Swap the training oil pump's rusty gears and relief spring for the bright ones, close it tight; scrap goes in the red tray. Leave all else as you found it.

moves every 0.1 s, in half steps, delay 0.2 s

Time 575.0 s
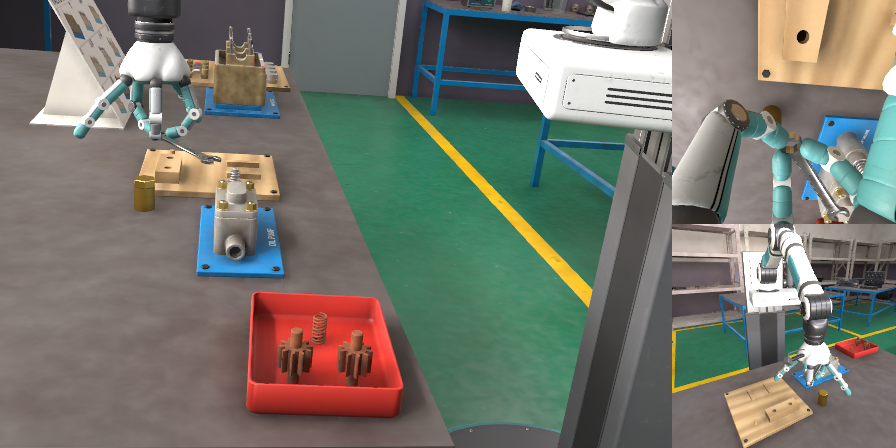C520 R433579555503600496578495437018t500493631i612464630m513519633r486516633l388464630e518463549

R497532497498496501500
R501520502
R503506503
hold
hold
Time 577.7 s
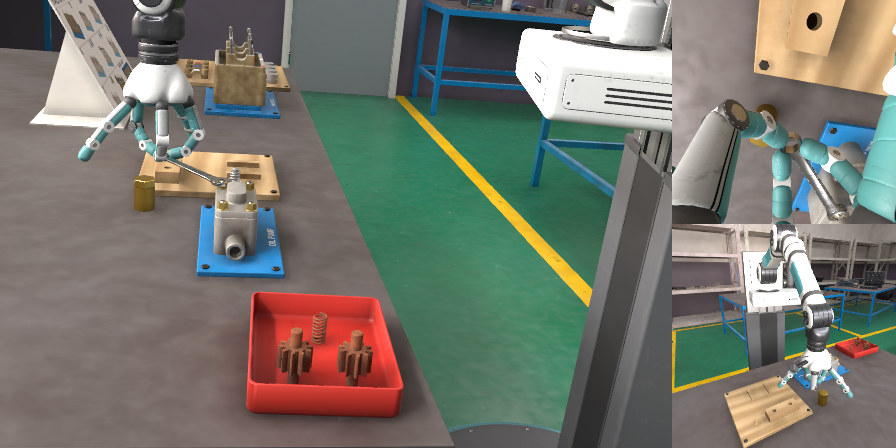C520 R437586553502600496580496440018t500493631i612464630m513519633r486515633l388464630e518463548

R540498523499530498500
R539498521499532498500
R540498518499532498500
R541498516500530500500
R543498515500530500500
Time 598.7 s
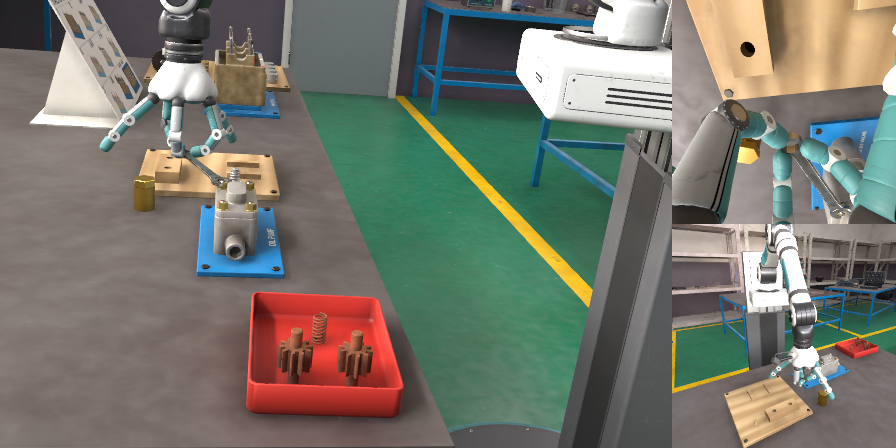C520 R444586559501600495561495421018t500493631i612464630m514519633r487516633l388464630e521458552

hold
R500498504
hold
hold
R502474499
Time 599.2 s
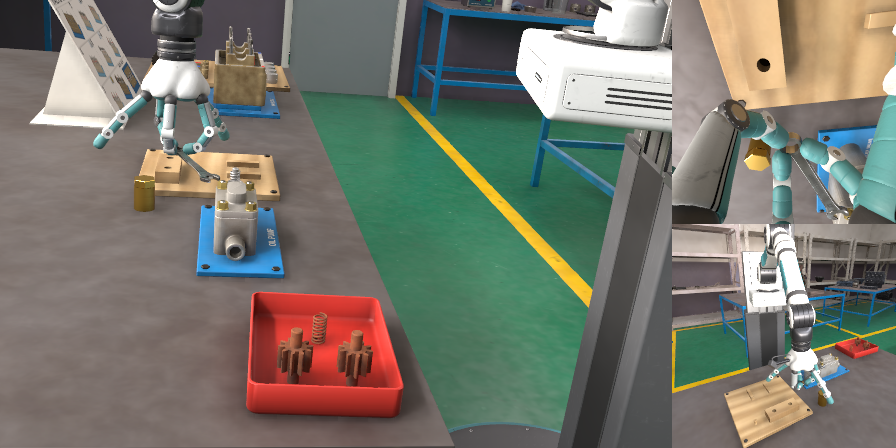C520 R441586562501600494561495421018t500493631i612464630m513519633r486516633l388464630e520461553

R503450503500502500500
R515444515500510500500
R529454529498520501500
R542470543498532501500
R555488555500542500500
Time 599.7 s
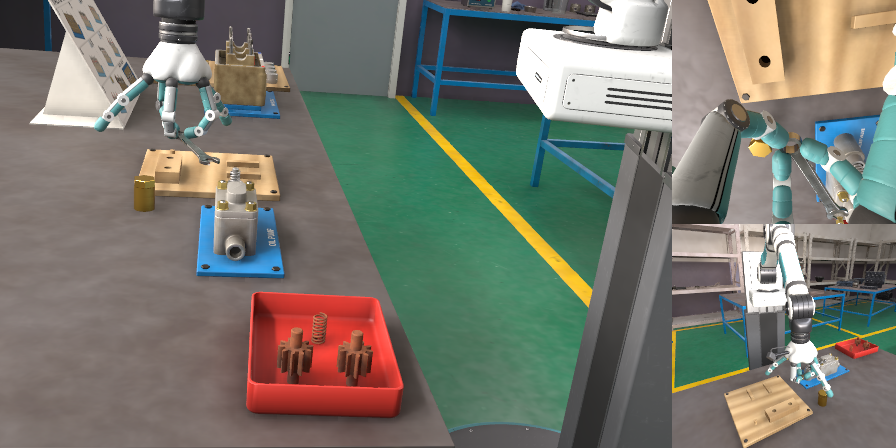C520 R442578563501600495558495419018t500493631i612464630m513519633r486516633l388464630e523455554

R567498557500548500500
R575498556500552500500
R582496553500558500500
R589498548500564500500
R591498538500566500500
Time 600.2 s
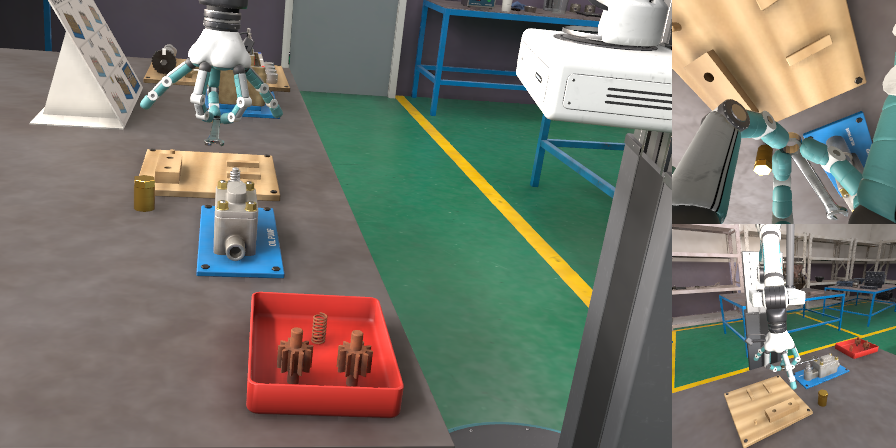C520 R457575577498600495522495403018t500493631i612464630m513519633r486515633l388464630e532444560

R593498527500570500500
R590498515500572500500
R587500506500574500500
R579500491500578500500
R570498482499580498500
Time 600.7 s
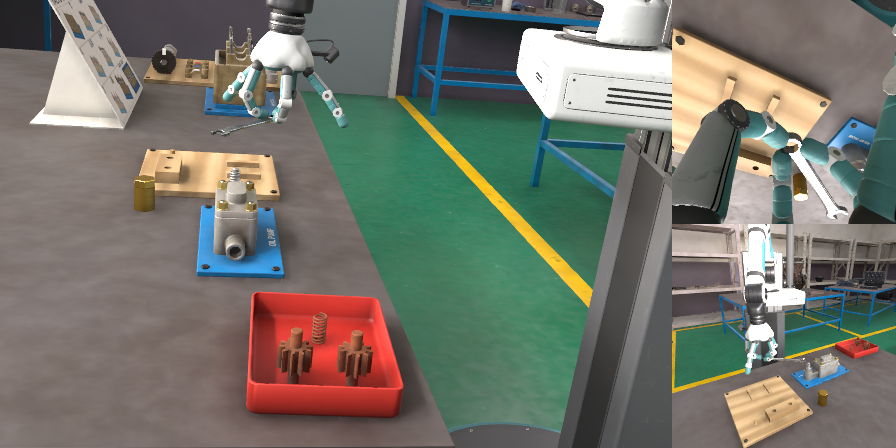C520 R481575586494600497459495409018t500493631i612464630m513519633r486515633l388464630e544433564

R558498472499580498500
R542498465500580500500
R525498462500578500500
R511498459500576500500
R496498458500576500500
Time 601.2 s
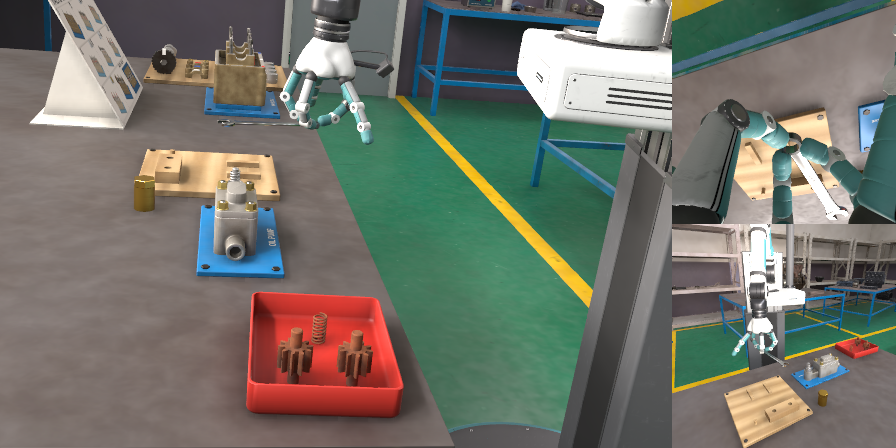C520 R498575581494600502408495462018t500493631i612464630m513519633r486515633l388464630e552426560

R482498462498576501500
R467498468498576501500
R456498473500574500500
R447498481500570500500
R442498489499566503500
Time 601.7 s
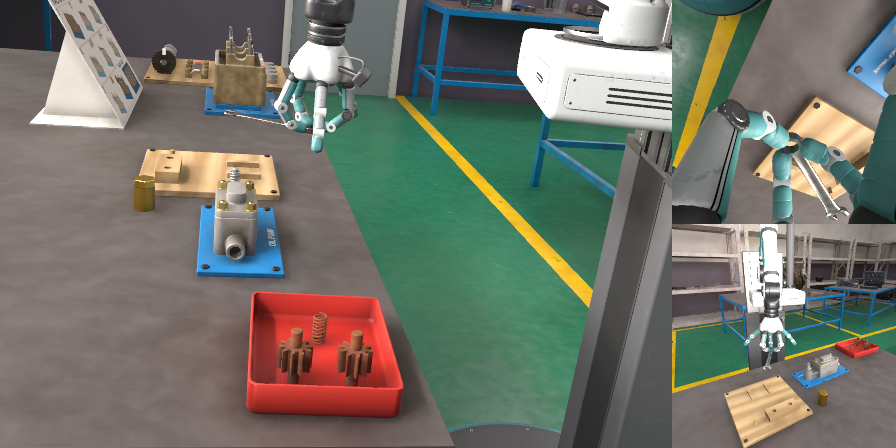C520 R496575570497600506405496532018t500493631i612464630m513519633r486515633l388464630e550426554

R439498499499562503500
R437498504500558500500
R439504510500552500500
R443514515501548502500
R453528517501540502500
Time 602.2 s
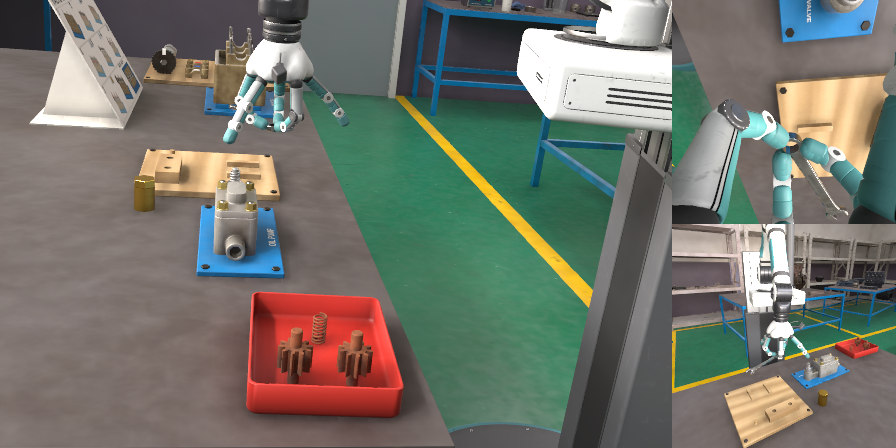C520 R479575568501600506441496581018t500493631i612464630m513519633r486515633l388464630e541433552

R464542517501530502500
R479552511501516502500
R493558505
R503558501
R503556501
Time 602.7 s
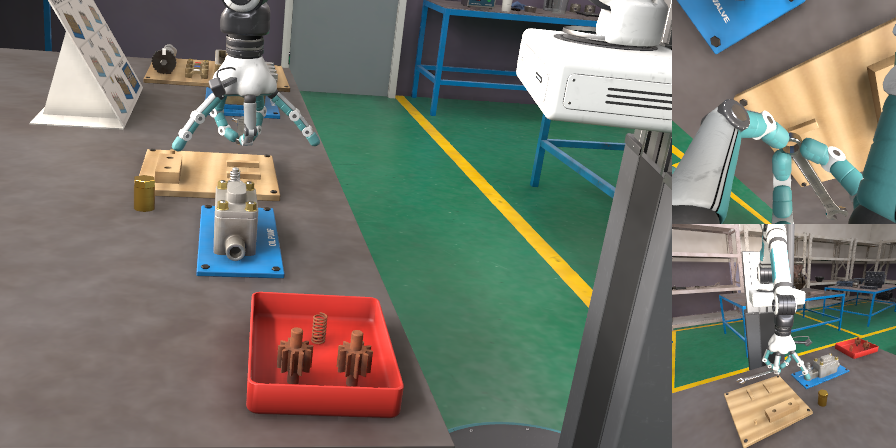C520 R467585571503600506471495595018t500493631i612464630m513519633r486515633l388464630e530444555

R502548499
R502538499
R503520501
R503506501
hold
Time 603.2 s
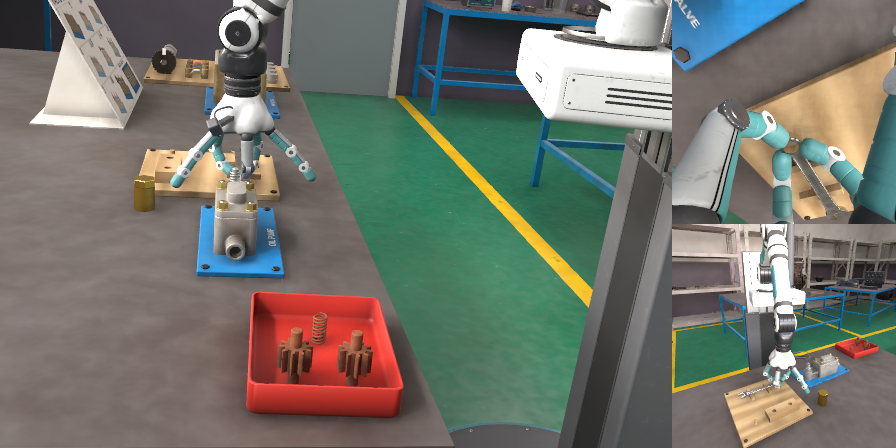C520 R467599571503600506470495595018t500493631i612464630m513519633r486515633l388464630e524454556

R502498499500502500500
hold
R501498502
Rt500511490m493490492r509491492
Rt500504496m497496497r504496497
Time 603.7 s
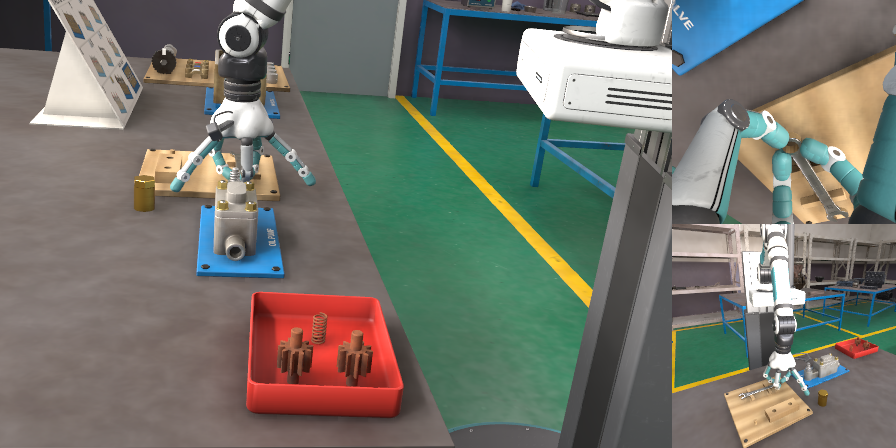C520 R467600571503600506471495596018t500493631i612464630m513519633r486515633l388464630e524454556

Rt500499500m500500501r500500501
Rm500501500r500501500
Rt500499500m501501500r499501500
Rr499502499
Rt500497500m502502500r498503500
Rt500490500m504505499r497506500
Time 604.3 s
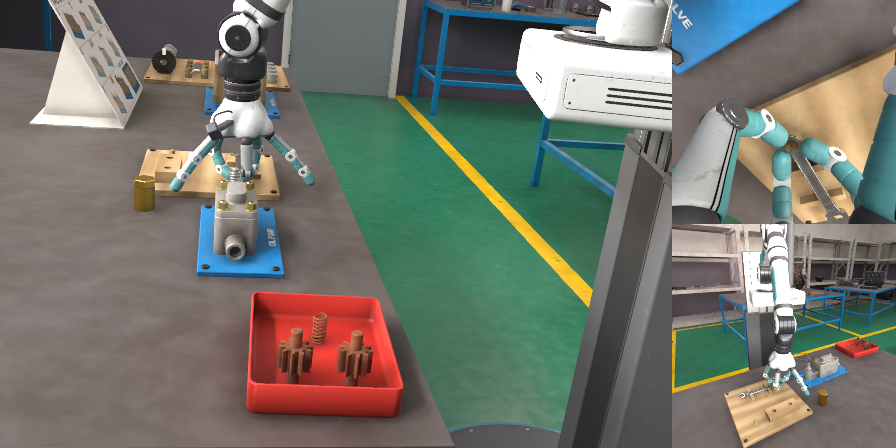C520 R467600571503600506471495596020t500491631i612464630m514520634r486516634l388464630e524454556

Rt500482500m506508500r496508500
Rt500483501i501499500m505507502r497508500l499500500
Rt500489501m503504502r498505500
Rt500496501m500501500r500501500
Rm499498498r501499499
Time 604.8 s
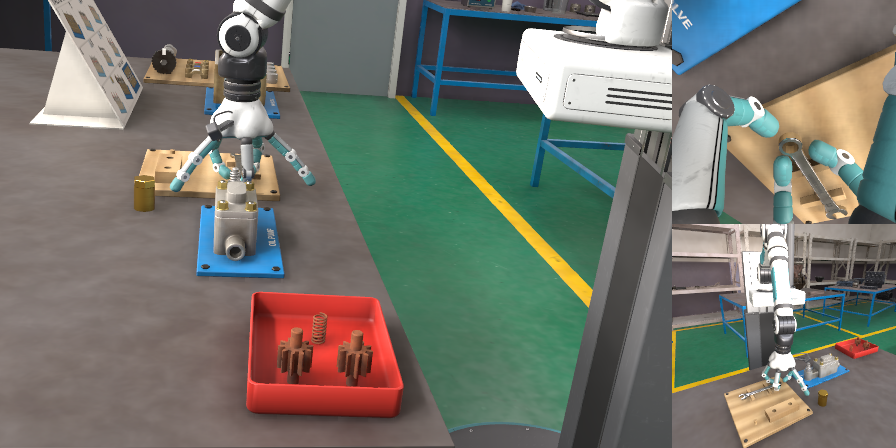C520 R467600571503600506471495596042t500476632i612464629m519526634r482523633l388464629e524454556

Rm498497498r502498499
R502496499r502498500
R502486499m498497499
R503474501r501499500
R501462502498496501500m498498500
R503454501496492502500
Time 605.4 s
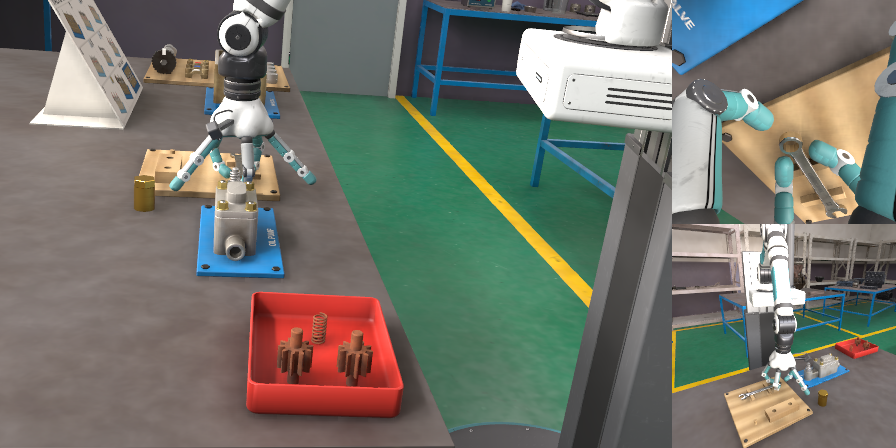C520 R467599571503600506471495596043t500472633i613463629m518525633r483523633l387464629e524454556

R503438501493480503500m499499500
R503428501491472504500
R502448504493480503500
R501480502496492500500
hold
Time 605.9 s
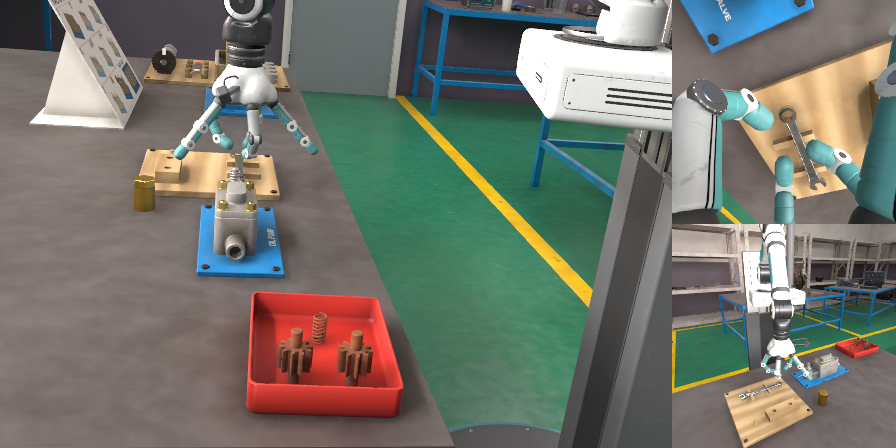C520 R467585571500600502458498591040t500472633i613463629m517523633r483523633l387464629e531444556

hold
hold
Rt500494505i497501502m504505505r497505505l503501502
R503498501t500480512i489504509m514519514r486519514l511503509
Rt500456516i480507514m524533516r476533516l520506514
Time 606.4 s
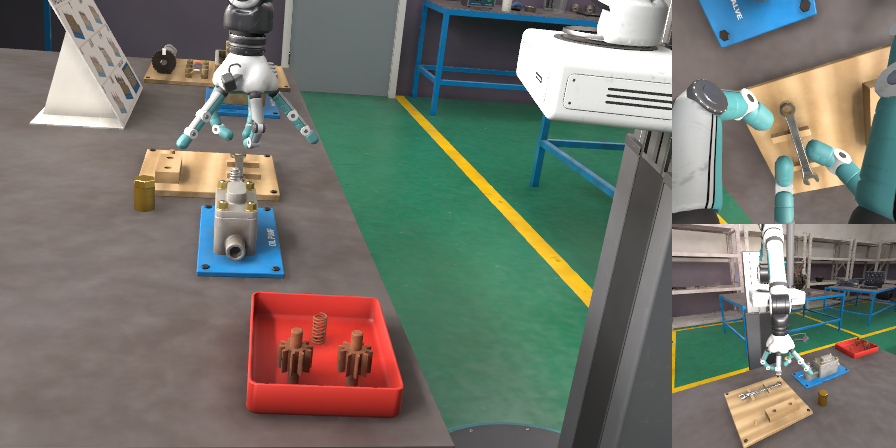C520 R467583571500600500455500589041t500472633i613463629m517523633r483523633l387464629e532443556

Rt500451510i477508514m529540510r470540510l523507514
Rt500458502i482506510m525534501r475534501l518506510
Rt500476497
hold
Rl502501501
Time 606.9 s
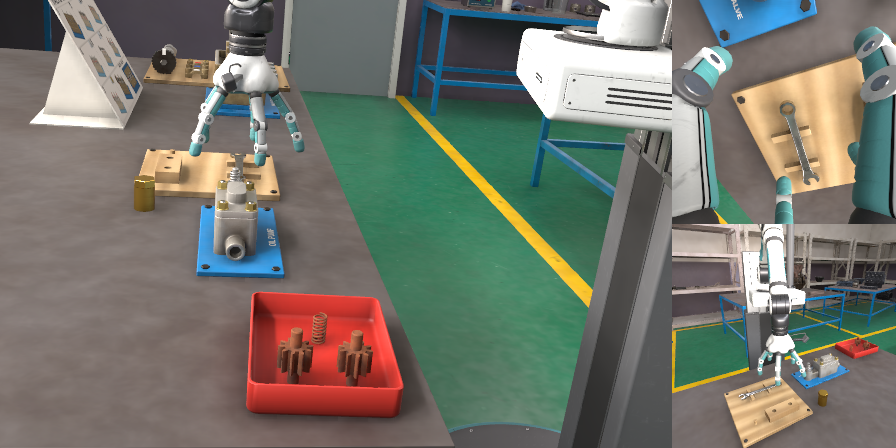C520 R467583571500600500455500589150t500416648i588472645m549567648r451567649l412471645e532443556

hold
hold
R496480495500476500500t500505500i498500500m499499500r501499500l502500500
R487462490500450500500t500508500i495502500m497496500r503496500l505501500
R477462481500440500500t500511500i492503500m495493500r505494500l508502500
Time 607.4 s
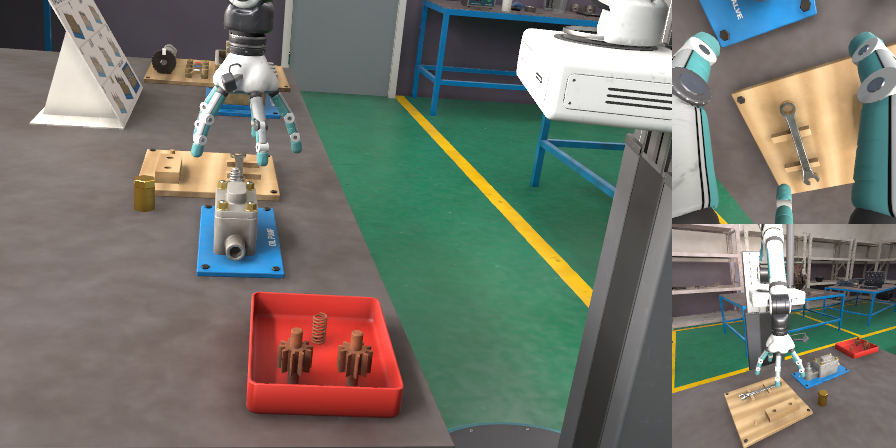C520 R467582571500600500453500588158t500410646i586472646m553572647r447572647l414472647e532443556

R470474474500440500500t500511500i490503500m494492500r506492500l509503500
R464486471500442500500t500509500i490503500m494491500r506492500l510504500
R462492470500442500500t500506500i490503500m494491500r506491500l510504500
R462496470500442500500t500504500i489503500m493491500r506491500l510503500
R464498470500442500500t500504500i489504500m493491500r506491500l510503500
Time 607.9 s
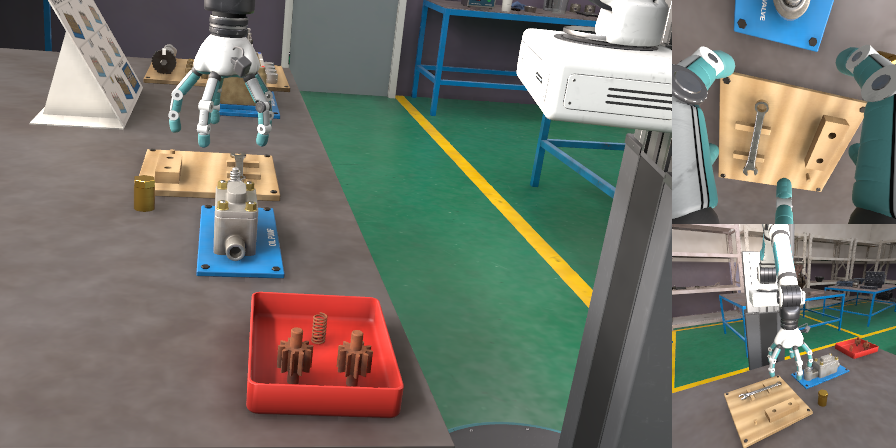C520 R459575565500600500414500550136t500425647i573476647m545562647r455562647l427476647e532442553

R462498470499442503500t500505500i489504500m493491500r506491500l510503500
R462498470498440501500t500506500i489504500m493491500r507491500l510503500
R462498470500440500500t500508500i489504500m493491500r507491500l510503500
R462500470500442500500t500508500i489503500m493491500r507491500l511504500
R461498468499442503500t500509500i489503500m493490500r507491500l511504500
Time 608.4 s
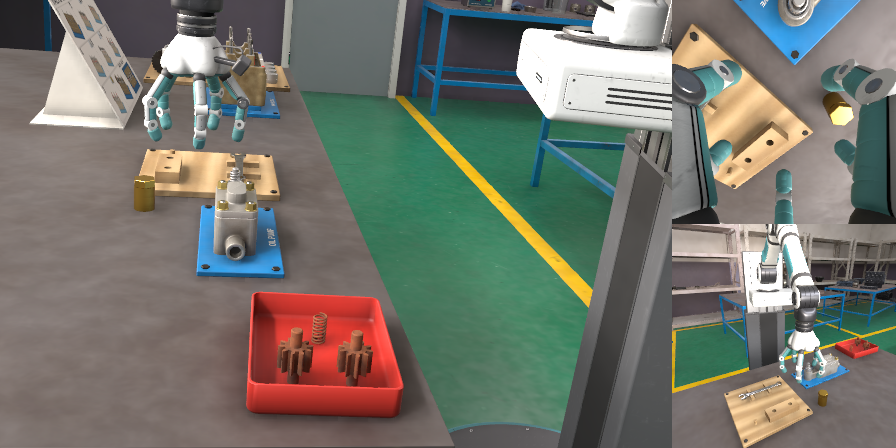C520 R448575556501600500400501496109t500433647i558481647m535549647r464549647l441481647e527447549

R464498470499442503500t500509500i488503500m493490500r507490500l511504500
R464502470500442500500t500508500i489504500m493490500r507490500l511504500
R464506471500442500500t500509500i489504500m493490500r507490500l511504500
R468516474500442500500t500510500i489504500m493490500r507490500l512504500
R475522480500446500500t500511500i490503500m497495500r504495500l512503500
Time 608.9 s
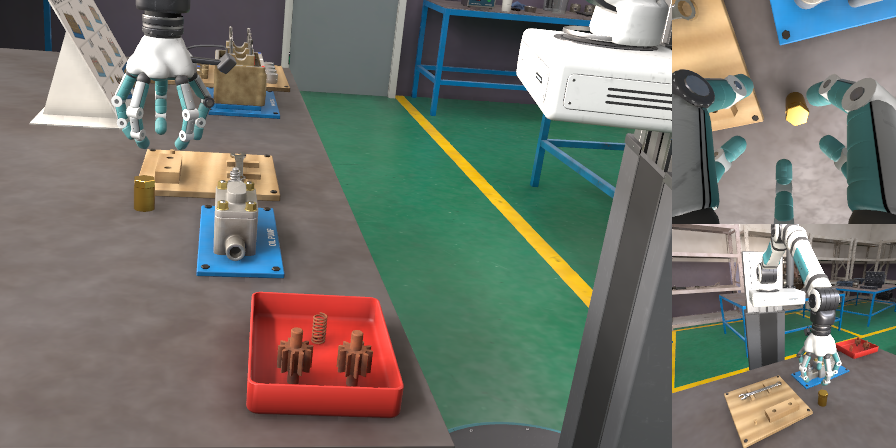C520 R438575548500600500414500448082t500445647i543486647m526536647r473537647l455485647e522455545

R487516490498466501500t500512500i495502500m497495500r504495500l506502500
R497504499499488503500t500512500i496501500r503496500l505501500
Ri499500500m499499500r501499500
Rt500507498i488504496m492490496r508489496l512504496
R503502501t500501500i499500500m499499500r500499500l501500500
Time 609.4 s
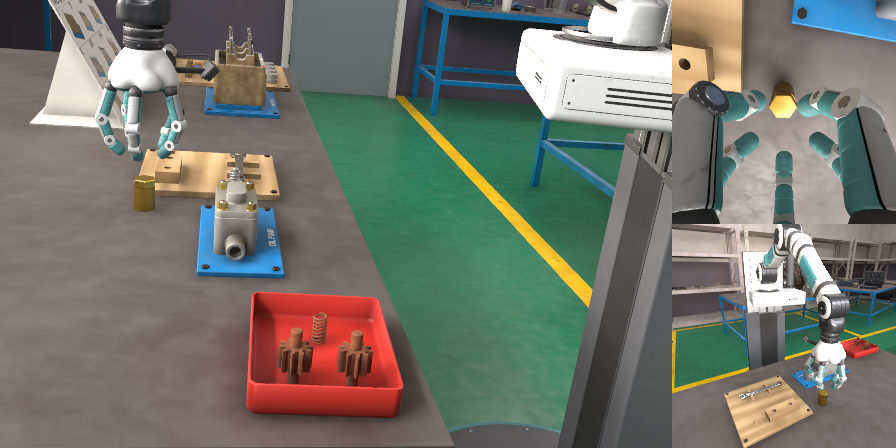C520 R432579544500600500440500420053t500463647i532490647m520527647r481527647l468490647e518462542

R503522503t500501500i499500500m499499500r501499500l500500499
R504542505t500501501i505499502m503504501r497504501l495499501
R502546506
R502542504t500502500
R503534503
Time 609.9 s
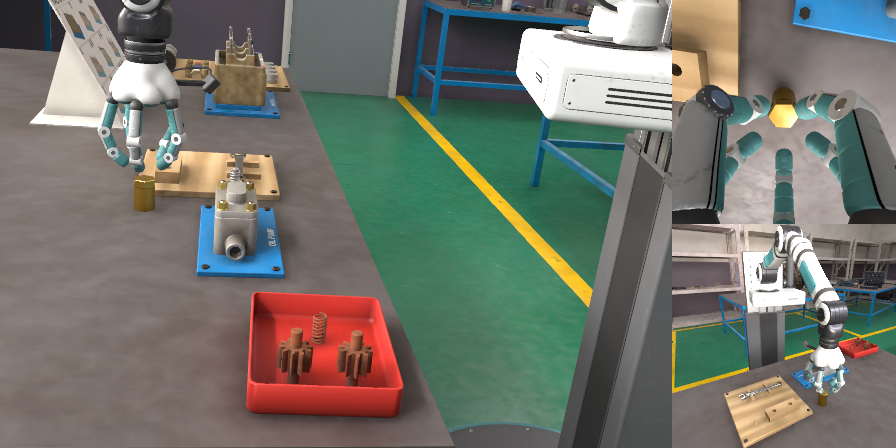C520 R432586544500600500439500421047t500467647i529491646m518525646r482525646l471491646e517464543

R503524501
R503512501
hold
hold
hold
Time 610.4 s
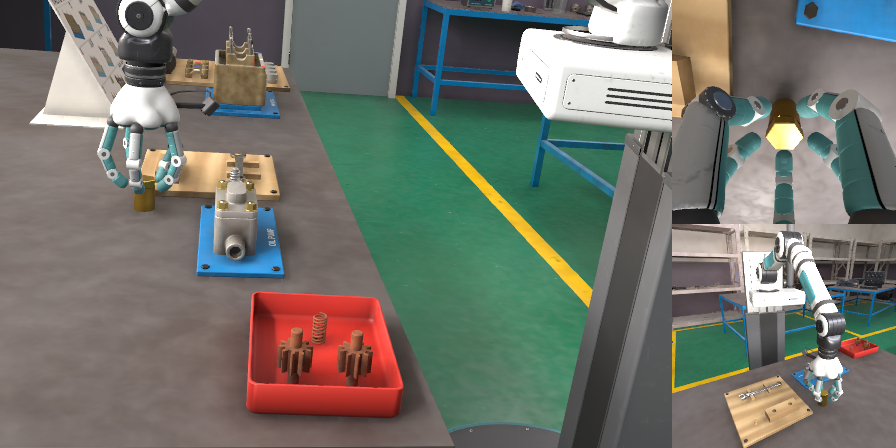C520 R432593544500600500439500421048t500468647i530491647m519526646r481526646l470491646e515470543

Rt500503500i496501500m498498500r502497500l503500500
Rt500505500i494501500m497496500r503496500l504501500
Rt500505500
Rt500505500i494502499m498496500r503496500l504501500
Rt500505500i494502499m497496500r503496500l504501500
Rt500505500i495502500m497496500r503496500l504501500
Rt500505500i496501500m497496500r503496500l504502500
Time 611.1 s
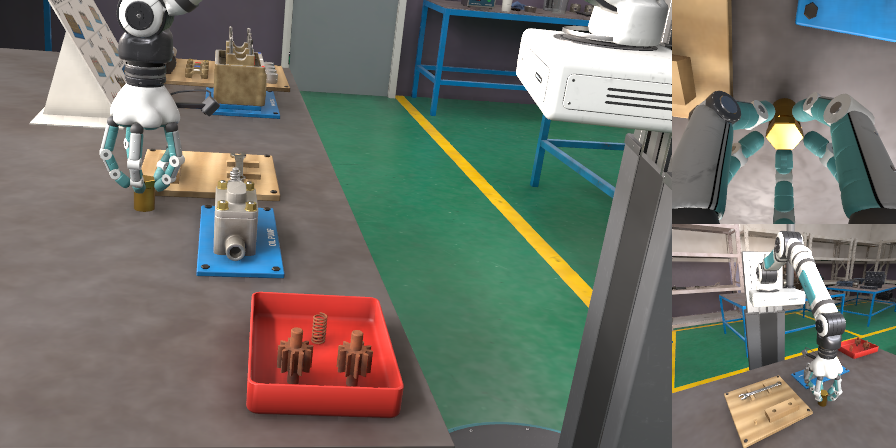C520 R432593544500600500439500421038t500473647i525492647m516522646r484522646l473491646e515470543

Rt500505500i501500500m497496500r500499500l504502500
Rt500501500i501500500m500499500l504502500
Rt500500499m500500499r500500499l505501500
Rt500508496i488504495m493490494r508489494l510503495
Rt500516492i478507488m486481488r514481488l519506489
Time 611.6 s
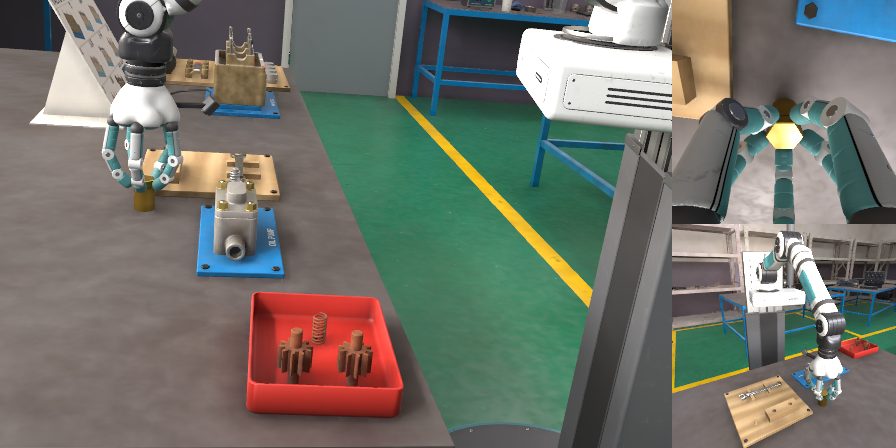C520 R432593544500600500439500421031t500478647i522493647m514519647r485520647l479493647e515470543

Rt500516492i478507488m486481488r514481488l519506488
hold
R501488502m486483488
R501476502t500515492i480507488
R503458501i479508487m485482487r514482488l519507488
R503440501
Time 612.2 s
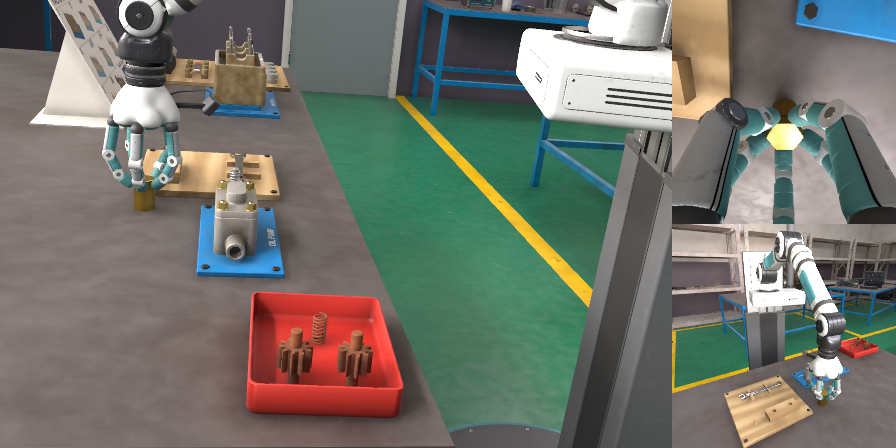C520 R432593544500600500439500421027t500480646i520493646m514517646r486518646l481494646e515469543

R501444502t500518490i476509485m483480485r517480485l522508486
R503472503t500519488i474509482m482477482r518478482l524508483
Rt500520488i473509481m481477481r519477481l525509482
R501496502r519477482
Rt500519489l525508483
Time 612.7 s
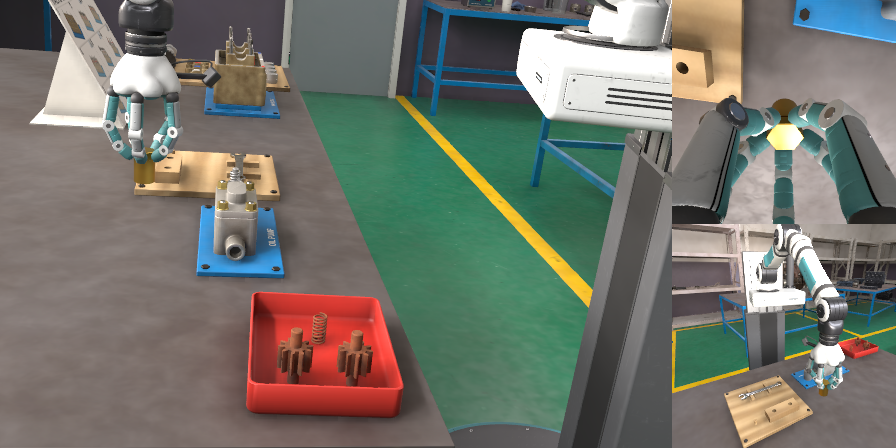C520 R433582544500600500439500421026t500481646i519494646m513517646r486518646l481494646e518462543

hold
R503494501500494500500
R509472501500464500500
R519446499500432500500
R533436495500412500500
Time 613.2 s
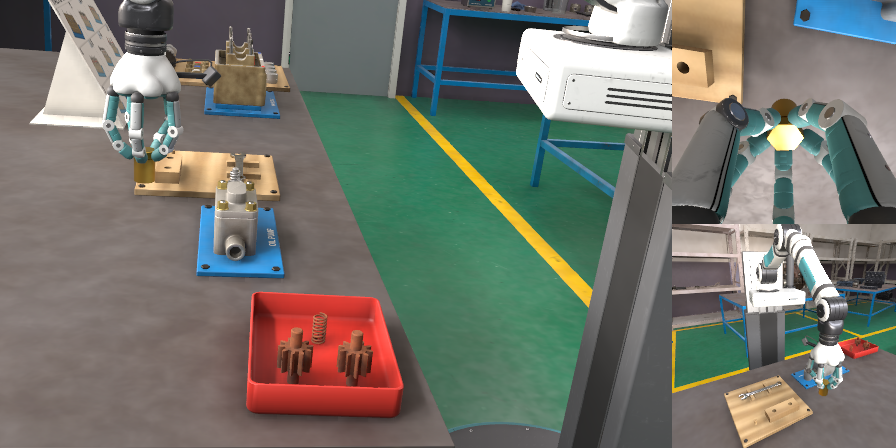C520 R433582544500600500440500420026t500481646i519494646m514517646r486518646l481494645e518462543

R547442494500406500500
R560458493500404500500i473510482m480477481r520477482
R570474491500402500500
R574486491499402498500
R576494490499402498500
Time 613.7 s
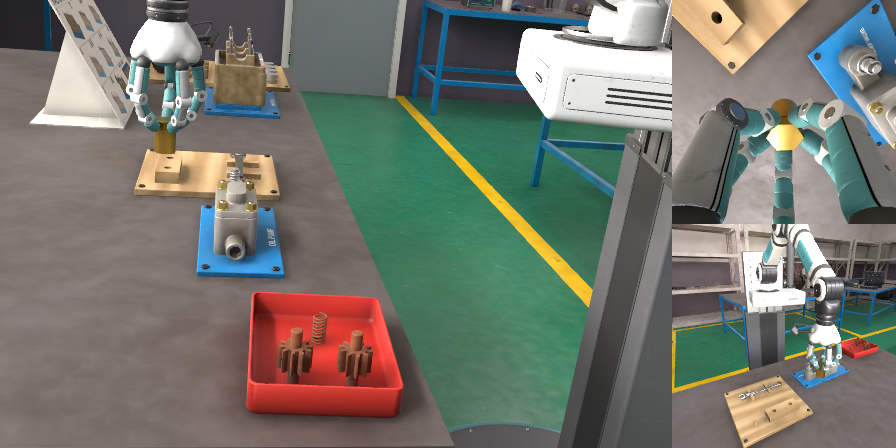C520 R442568543499600500515500401026t500481646i519494646m514517646r486518646l481494645e527447542

R576500490500402500500
R573504489500404500500
R562518492500418500500m479477480r521478481
R545534494500438500500
R525540498499466498500
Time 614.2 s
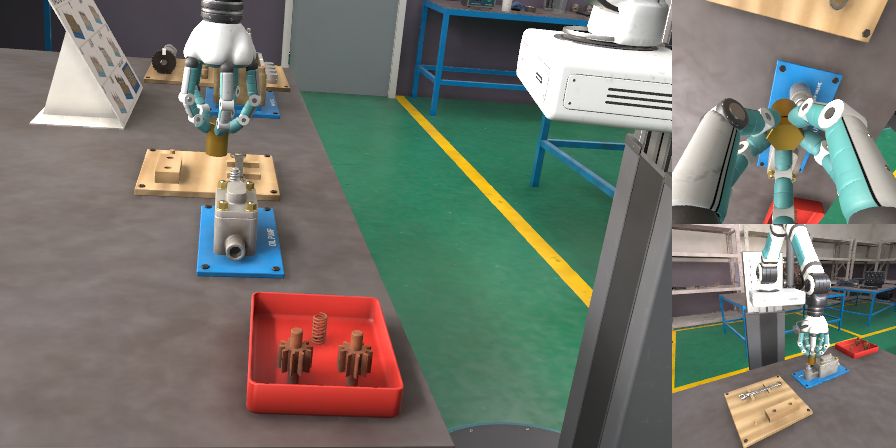C520 R462567540500600500588500452026t500481646i519494646m514518646r486518646l481494645e537435540

R509536501
R501530502500498500500
R501524502m479478481
R503512501
R503504501
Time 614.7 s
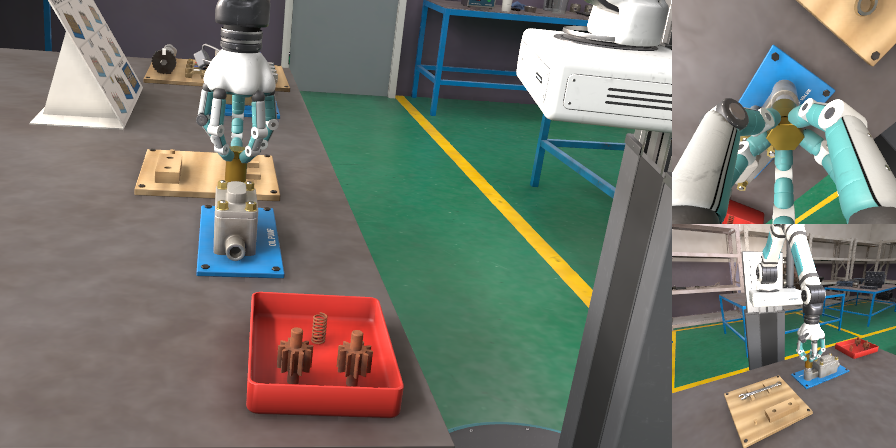C520 R468577539500600500598500480026t500481646i519494646m513518646r487518646l481494645e535437540

hold
hold
R504498500500544500500t500525483i465513472m473471470r526471472l533511474
R504496500500588500500t500527482i463514469m472469467r527469469l535512471
R504496500500604500500
R504496500500604500500
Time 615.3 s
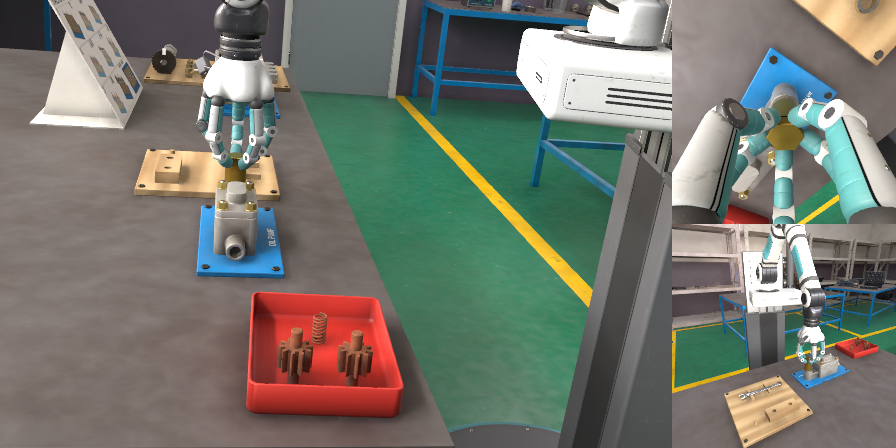C520 R468579539500600500595500468026t500481646i519494646m513517646r487518646l481494645e534438540

R504496500500604500500
R504496500500606500500
R504496498500606500500
R504496498500606500500
R504496498500604500500
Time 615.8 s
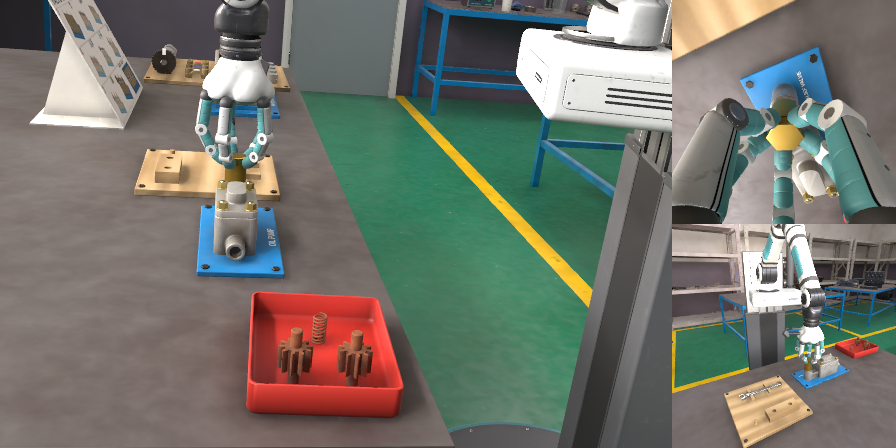C520 R468579539500600500528500404026t500481646i519494646m513517646r487517646l481494645e534438540

R502496499500604500500
R502496499500606500500
R502496499500606500500i463514468m471469466r528470468l535511471
R501496497500604500500
R501496497500604500500
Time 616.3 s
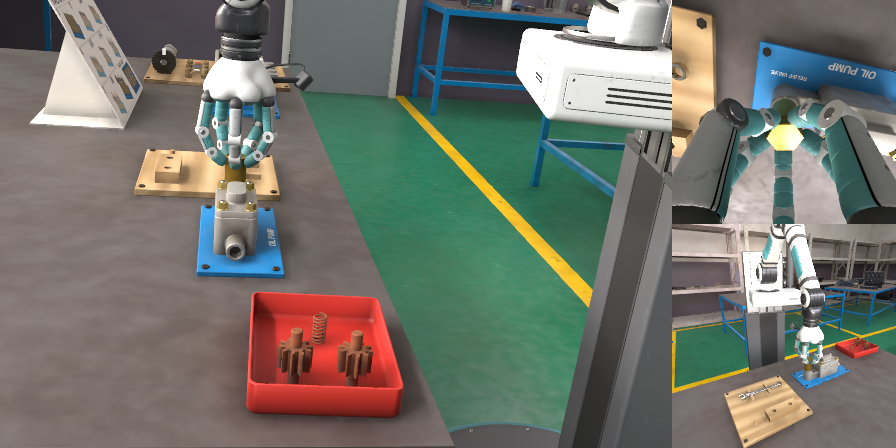C520 R468579539500600500444500417025t500481646i519494646m513517646r487517646l481494645e534438540

R501496497500606500500
R500496500500606500500
R500496500500604500500
R500496500500604500500
R500496500500606500500
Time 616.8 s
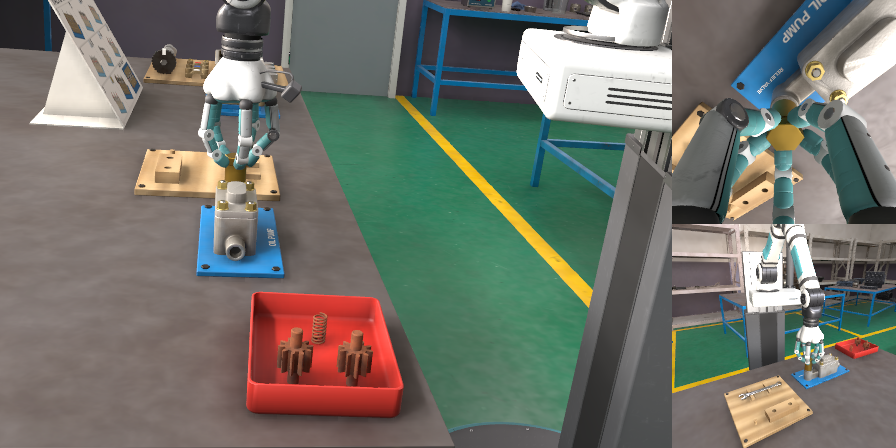C520 R468579539500600500401500510025t500481646i519494646m513517646r486517646l481494645e534438540

R500496500500606500500m471470467r529470468
R500496500500604500500
R500496500500604500500
R501496502500604500500
R501496502500602500500
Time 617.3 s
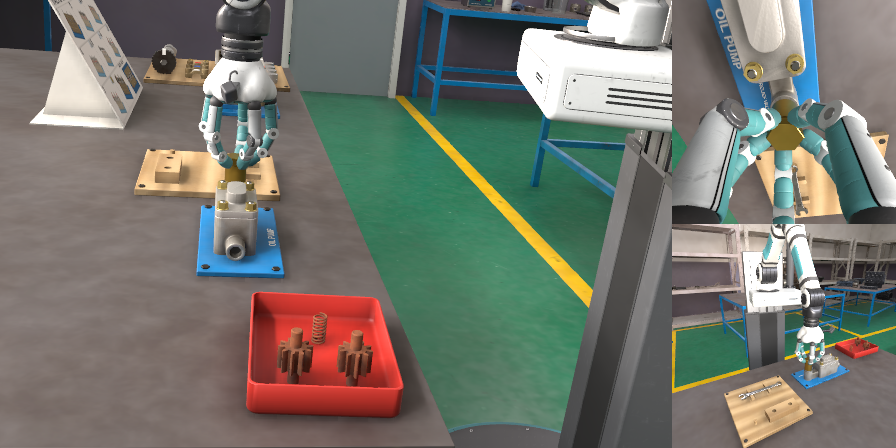C520 R468579539500600500453500588026t500481646i519494646m513517646r486517646l481494645e534438540

R501496502500602500500
R501496502500604500500
R502496504498604501500
R503496503498604501500
R503496503500604500500
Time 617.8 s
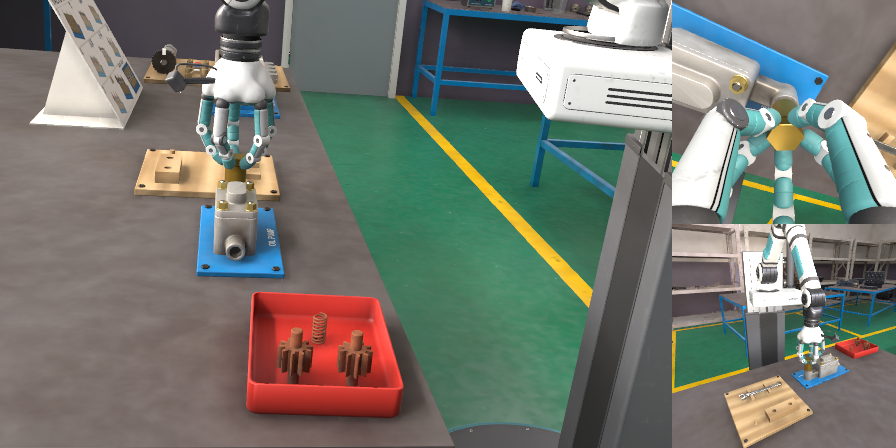C520 R468579539500600500547499588026t500481645i519494646m513517646r486517646l481494645e534439540

R503496503500594500500t500526483
R503496501500556500500
hold
hold
Rt500524484i465514470m472470468r528470468l533510473
